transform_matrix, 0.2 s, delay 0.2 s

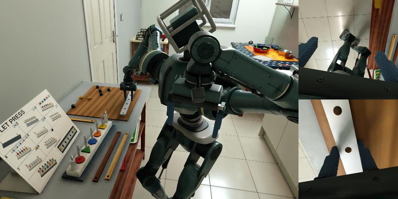R 55 -513 44, 0 1 -100, 76 -65 0, 36. L 336 350 424, 0 0 -100, 50 -86 0, 110. Base. Camera 691 660 740, -51 -73 -47, -83 56 3
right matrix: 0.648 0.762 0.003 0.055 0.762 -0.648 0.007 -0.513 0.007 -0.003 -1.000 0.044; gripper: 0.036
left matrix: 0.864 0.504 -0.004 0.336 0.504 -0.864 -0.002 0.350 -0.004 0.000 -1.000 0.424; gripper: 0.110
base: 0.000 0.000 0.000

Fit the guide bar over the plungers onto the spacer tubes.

right matrix: 0.713 0.701 0.008 0.149 0.701 -0.713 0.014 -0.511 0.015 -0.004 -1.000 0.075; gripper: 0.000
left matrix: 0.864 0.504 -0.004 0.336 0.504 -0.864 -0.002 0.351 -0.004 0.000 -1.000 0.424
